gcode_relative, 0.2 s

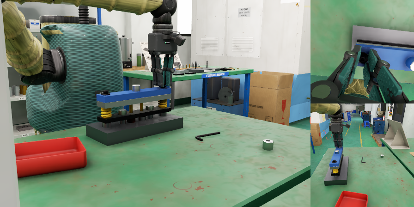R 574 32 1001, 0 0 -100, -12 -99 0, 17. Base. Camera 1378 -572 1125, -80 57 -19, 58 81 0

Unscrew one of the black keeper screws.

G91 G1 X0.3 Y0.5 Z0.6 A-0.1 B0.1 C-23.1 S17.0
